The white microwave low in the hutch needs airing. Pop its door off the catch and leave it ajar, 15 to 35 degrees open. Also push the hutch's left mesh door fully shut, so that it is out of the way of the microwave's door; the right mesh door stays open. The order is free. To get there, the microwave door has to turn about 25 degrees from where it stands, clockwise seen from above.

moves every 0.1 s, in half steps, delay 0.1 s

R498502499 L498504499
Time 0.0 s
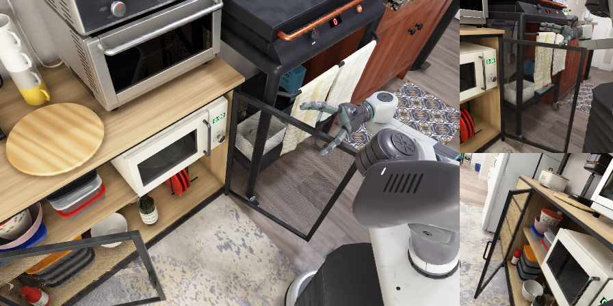C554 R575685407407507464464457583126t500425646i512574647m488574647e678673347 L522689271525507597597498475126t500575645i512426647m488426647e587732204

R498498499e504492509 L498498499
R500488498e512468516 L500488498e501482487
R501476498500500502500e520448522 L500476498500500502500e505462478
R501466498e527438526 L501466498e507444478
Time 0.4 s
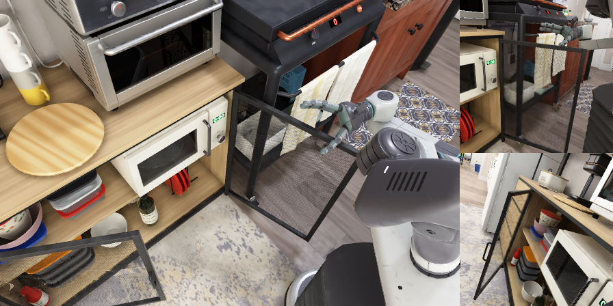C554 R575682407407506464465457583126t500425646i512574647m488574647e680667349 L522685270525507597597499475126t500575645i512426647m488426647e587728201

R500458498e528432530 L500458498e508436482
R498450499e531428532 L500452498500500500500e504434483
R498450499e528432530 L498450499e502436485
R497452497500500500500e526440529 L498454499e503438487
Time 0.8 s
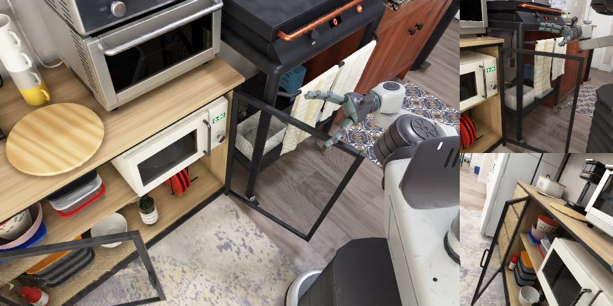C554 R575671407407505464465457583126t500425646i512574647m488574647e686652354 L522674270525507597597500475126t500575645i512426647m488426647e588715197

R497456497e523446525 L498458499e506440490
R498462499e521450526 L498464499e509442494
R498464499e520454524 L498466499e507444496
R498460499e520452524 L498464499e507444494
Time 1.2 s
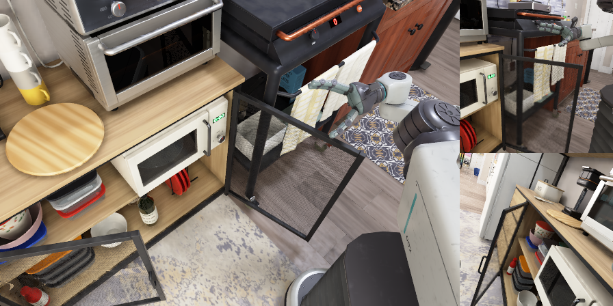C554 R575662407407505464465457583126t500425646i512574647m488574647e691641359 L523665271525507597597500475126t500575645i512426647m488426647e590702196

R497460497e520452524 L497462497e507442494
R497462497e518452524 L497464497e507444496
R498460499e518452522 L496462499e505444497
R498460499e518452522 L496462499e505444495
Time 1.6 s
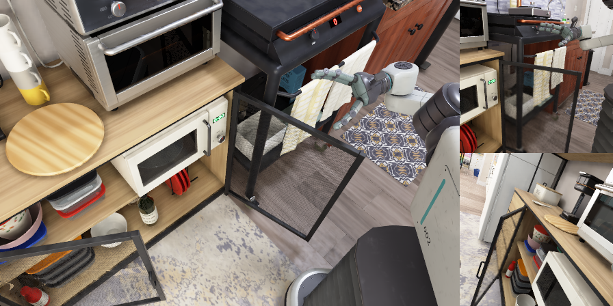C554 R575653407407505464465457583126t500425646i512574647m488574647e695631363 L522656271525507597597500475126t500575645i512426647m488426647e591690194

R498460499e517454520 L496464499e507444494
R497464497e515462519 L498468499e507448496
R495464497e512468516 L498466499e507448496
R495464497e512470514 L497466497e507448494
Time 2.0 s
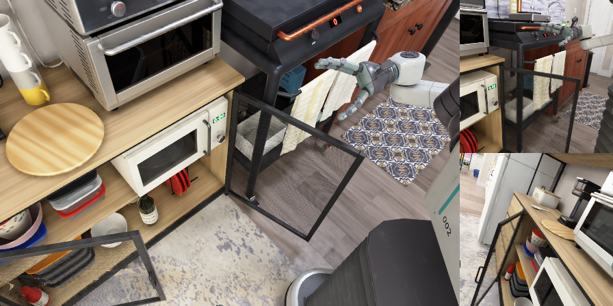C554 R575644407407505464465457583126t500425646i512574647m488574647e699622367 L522647271525507597597500475126t500575645i512426647m488426647e591678193

R498462499501500498500e511472512 L495466497500500498500e507448494
R498460499e511470510 L496464499e507446494
R496464499e509470512 L496468499e509446494
R496476499500500498500e507474513 L498478499e511448493
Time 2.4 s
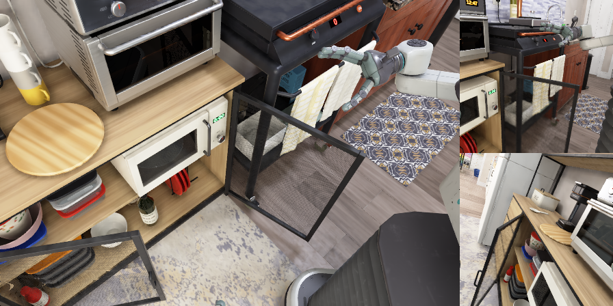C554 R575635407407506464465457583126t500425646i512574647m488574647e701616370 L522639271525507597597499475126t500575645i512426647m488426647e592667191

R495486497e506482507 L496488499e509464494
L495500497500500498500e507484494
Le503500495
hold
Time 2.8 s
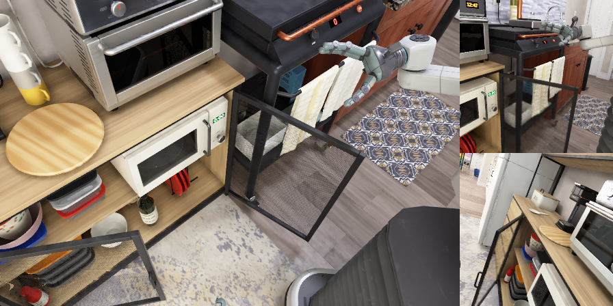C554 R575634407407506464464457583126t500425646i512574647m488574647e701614371 L522638270525507597597498475126t500575645i512426647m488426647e593661190

hold
hold
R484510485498498499500t500503500i500498500m500498500e492520502
R466520469497494497500t500508500i500492500m500492500e483542504
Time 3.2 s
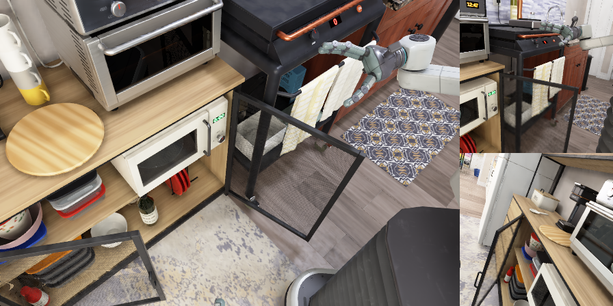C554 R574634406407506463464458583126t500426646i512573647m488573647e701615371 L522637270525507597597498475126t500575645i512426647m488426647e592662190

R445530454495490495500t500512500i500488500m500488500e473560509
R432538443494490491500t500511500i500489500m500489500e470552522
R424544435492490492500t500508499i500490499m500490499
R421548431491492490500t500506500i500489500m500489500
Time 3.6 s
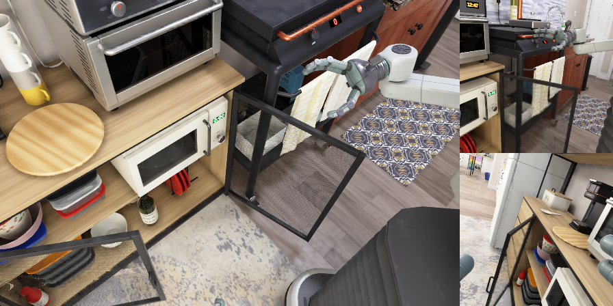C554 R561642395411508456456464582102t500440646i512559647m488559647e694626376 L522637270525507597597498475126t500575645i512426647m488426647e592662190

R421548431491494490500t500505500i500489500m500489500
R420548429491496490500t500506500i500488500m500488500
R420550429493498489500t500507500i500489500m500489500
R422550429493500487500t500508500i500489500m500489500
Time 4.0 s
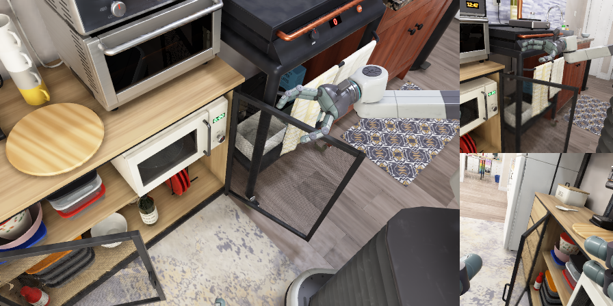C554 R544652380413511452451473583081t500447646i512545647m488545647e685633388 L522637270525507597597498475126t500575645i512426647m488426647e593662190

R423550431493504487500t500509500i500488500m500488500
R420550427493506487500t500509500i500488500m500488500e440528548
R420550427493508487500t500509500i500488500m500488500e434520556
R422550429493510487500t500509500i500489500m500489500e426520550
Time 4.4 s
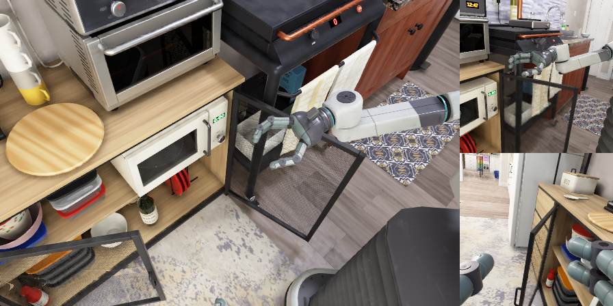C554 R528662366412516455452482586057t500457646i512531647m488531647e670640400 L522637270525507597597498475126t500575645i512426647m488426647e593662190

R422550429495514487500t500511500i500494500m500494500e421530532
R423552431494516485500t500512500i500496500m500496500
R420552429494518483500i500499500m500499500
R423552431494520483500t500507498i500493498m500493498e425554473
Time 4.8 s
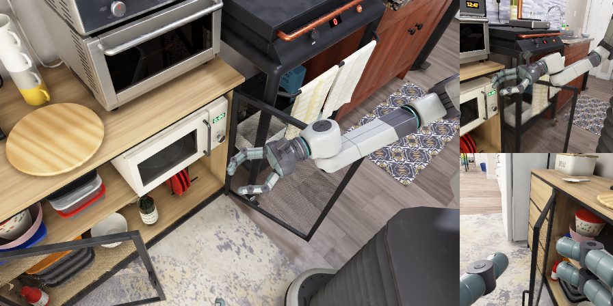C554 R512673351410523463460490591037t500470646i512524647m488524647e650649404 L522637270525507597597498475126t500575645i512426647m488426647e593662190

R422554429494522483500t500503500i500499500m500499500
R422554427494522483500t500504499i500498499m500498499
R424552428496524483500t500511497i500494498m500494498
R424554428495528481500t500501500i500502500m500502500e430550410
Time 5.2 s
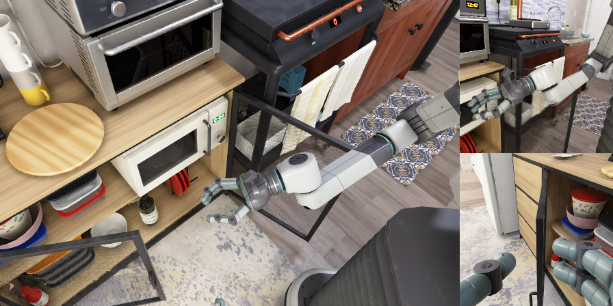C554 R495684337408532477475498597026t500477644i512520645m488520645e633663389 L522637270525507597597498475126t500575645i512426647m488426647e593662190

R422554429495530481500
R423552431497530480500
R427552430497532478500e429520380
R427550432497534480500e425506383
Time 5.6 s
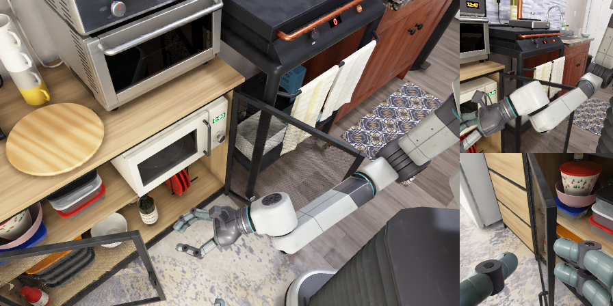C554 R479696322411545496498504600031t500475645i512523646m488523646e615671363 L522637270525507597597498475126t500575645i512426647m488426647e593662190

R435546440498530482500e431494398
R439540447498528482500e432486410
R440528466497518488500e436482442
R439514488499508494500e447482476
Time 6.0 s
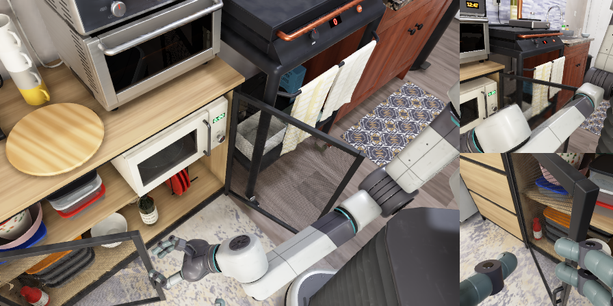C554 R466703312417554512517505598031t500475645i512523646m488523646e599668343 L522637270525507597597498475126t500575645i512426647m488426647e593662190

R444508514
R454504530
R469504543500500500500
R482502550500502500500
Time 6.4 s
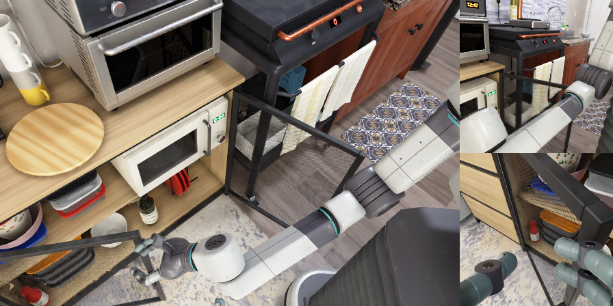C554 R457704318418555513518505598031t500475645i512523646m488523646e591665343 L522637271525507597597498475126t500575645i512426647m488426647e593662190

R484504560501504498500
R481504565501502496500
R476502570501504496500e494500541
R473502573499504496500
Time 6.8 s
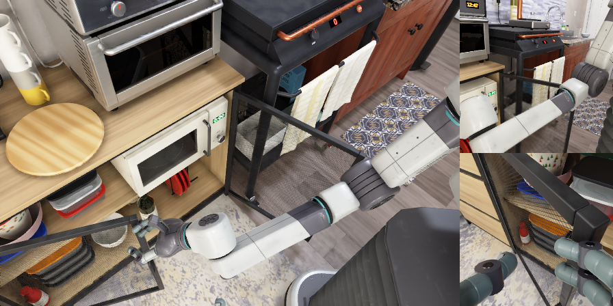C554 R454704332419557515521504598031t500475645i512523646m488523646e589665349 L522637270525507597597498475126t500575645i512426647m488426647e593662190

R471504575501504496500
R469502574501504496500
R464502571501504496500
R460502572499504496500e473486533
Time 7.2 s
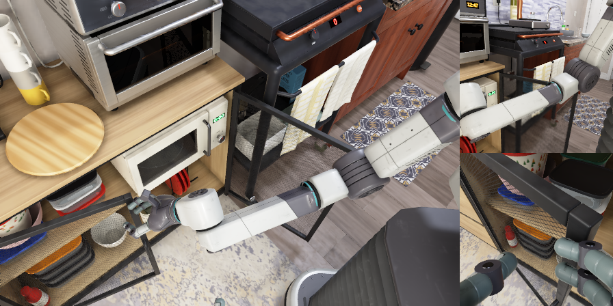C554 R447703348421559517524503597031t500475645i512523646m488523646e584663354 L522637270525507597597498475126t500575645i512426647m488426647e593662190

R461504567499504496500e471482534
R459504566501506496500e468480529
R459504558501504496500
R460504553501504496500
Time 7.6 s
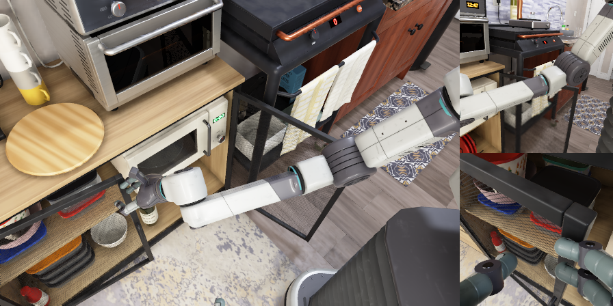C554 R439704362424561520527502596031t500475645i512523646m488523646e576658359 L522637271525507597597498475126t500575645i512426647m488426647e593662190

R466502544
R469502534500502498500
R474502529500502498500
R480502519500502498500
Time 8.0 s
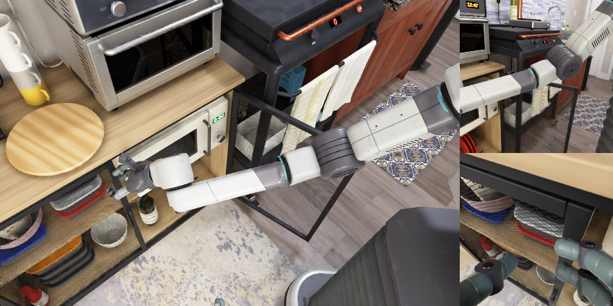C554 R433703370425563521529502596031t500475645i512523646m488523646e569653360 L522637270525507597597498475126t500575645i512426647m488426647e593662190

R488504509 L498504499
R494504501
R496504501i500502501
hold
R500504498
R516506492i500503502
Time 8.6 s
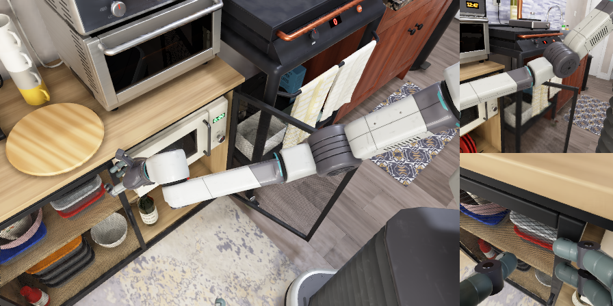C554 R432703372425563521529502596031t500475645i512522646m488523646e568652360 L522637271525507597597498475126t500575645i512426647m488426647e593662190

R540508486500502498500i500503501
R568514491500506498500i500501500e575550520
R587518503500512498500e591552525
R598526519499516496500e595550526
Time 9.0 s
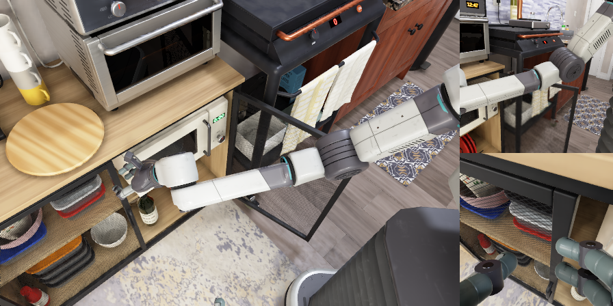C554 R443705371427564523532502595032t500475645i512525647m488523646e581660362 L522637271525507597597498475126t500575645i512426647m488426647e593662190

R595528534499518494500i500499500e590540523
R593532549499518494500
R589532558499520494500
R584534563499520494500
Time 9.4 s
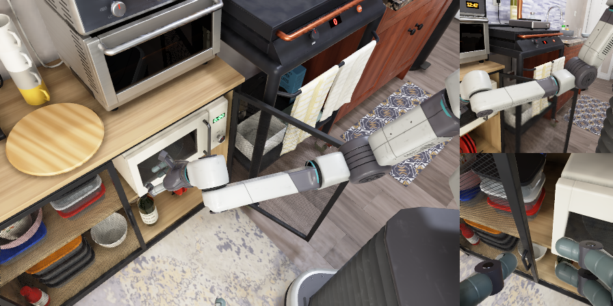C554 R464710379432567531544502590032t500475645i512524647m488523646e598667366 L522637271525507597597498475126t500575645i512426647m488426647e593662190

R580534564499520494500e570512524
R580536571499520494500e566508527
R576536574499520494500e560506524
R570536575499520494500e553504522
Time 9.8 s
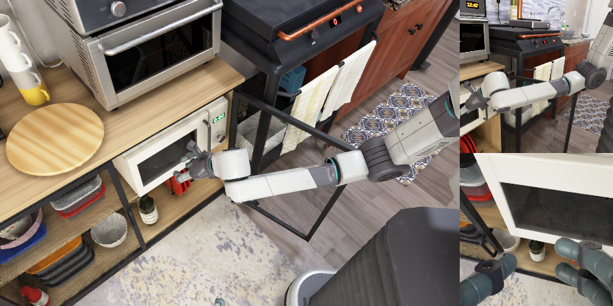C554 R481717394440570539556502583031t500475645i512524647m488523646e611669370 L522637271525507597597498475126t500575645i512426647m488426647e593662190

R568536580499520494500e549500523
R564536583499518494500e543498524
R560538584499516494500e537496526
R552538584499516494500e528494528
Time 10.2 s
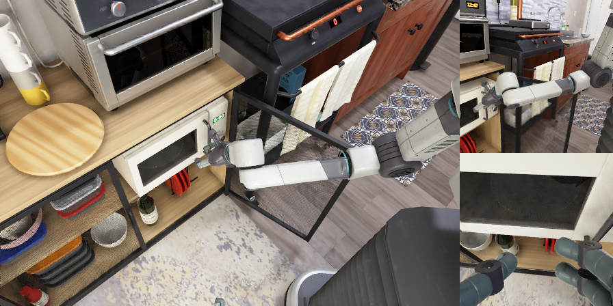C554 R496724412449573546567501574031t500475645i512524647m488523646e619669374 L522637271525507597597498475126t500575645i512426647m488426647e593662190

R540536579499514496500e519494528
R527530565500508498500
R514524546500504498500
R504512526
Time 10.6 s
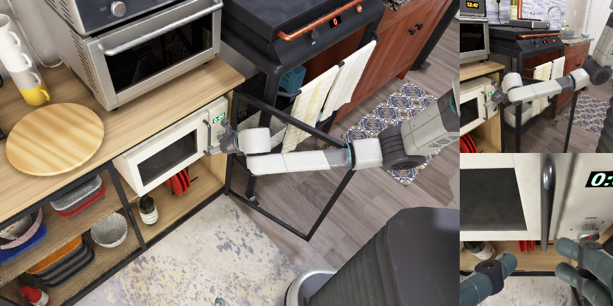C554 R504731427454574549573500569031t500475645i512524647m488523646e620668378 L522637271525507597597498475126t500575645i512426647m488426647e593662190

hold
hold
hold
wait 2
R495504497
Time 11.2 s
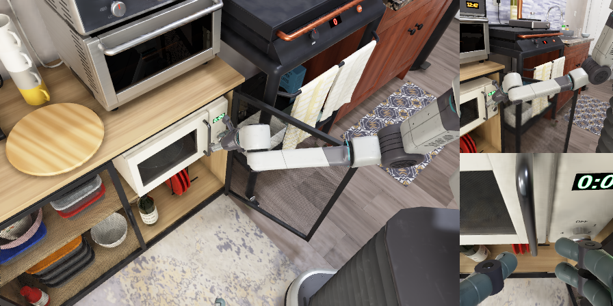C554 R505732429455574549573500568031t500475645i512524647m488523646e620668378 L522637271525507597597498475126t500575645i512426647m488426647e593662190

R495506497
R497504497
hold
hold
R488512511
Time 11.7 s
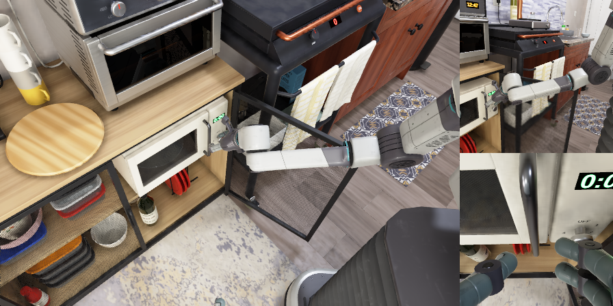C554 R504732429455574549573500568031t500475645i512524647m488523646e620668378 L522637271525507597597498475126t500575645i512426647m488426647e593662190

R475520525
R468522531
R470520528t500502501i500497500m500498501
R475516523t500504501i500495500m500496501
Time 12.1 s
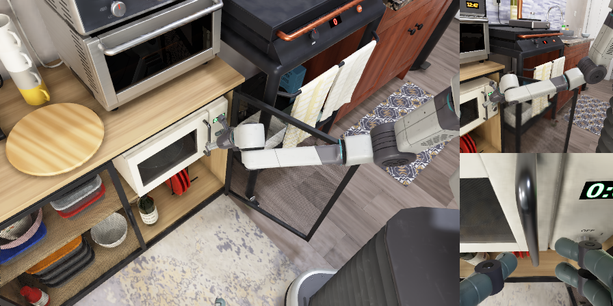C554 R500735434455574549573500568031t500475645i512524647m488523646e612667379 L522637271525507597597498475126t500575645i512426647m488426647e593662190

R481512515t500505500i500495500
R489508507t500506500i500495500m500494500
Rt500506500i500495500m500494500
Rt500506500i500494500m500494500
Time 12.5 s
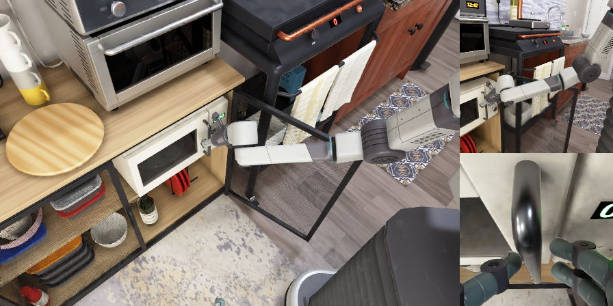C554 R497737437455574549573500568020t500481646i512518647m488518647e608666380 L522637271525507597597498475126t500575645i512426647m488426647e593662190

Rt500506500i500494500m500494500
Rt500506500i500494500m500494500
Rt500501500i500494500m500494500
Ri500494499m500494499
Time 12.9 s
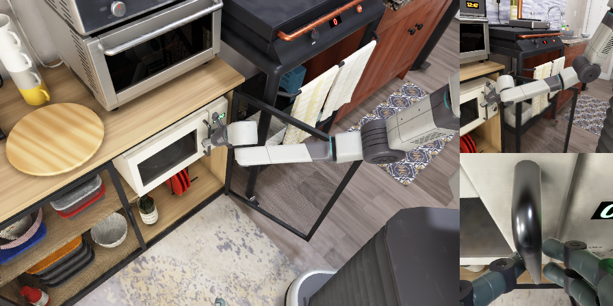C554 R496737437455574549573500568008t500486647i512511647m488512647e608666380 L522637270525507597597498475126t500575645i512426647m488426647e593662190

Ri500494500m500499499
Rt500515494i500492497m500491496
Rt500527486i500485491m500482491
Rt500534479i500480487m500475486
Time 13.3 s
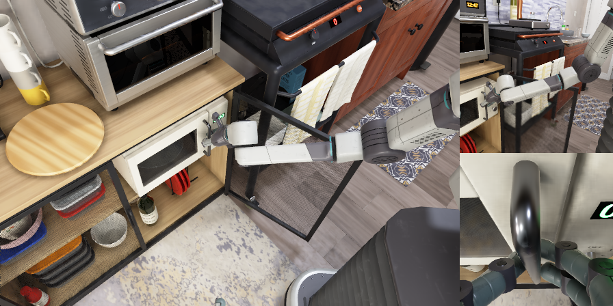C554 R496737437455574549573500568002t500487646i512502645m488510647e608666380 L522637271525507597597498475126t500575645i512426647m488426647e593662190

Rt500531480i500486491m500474486
R502502500t500530481i500488494m500473486
R506502492i500490494
R511502485
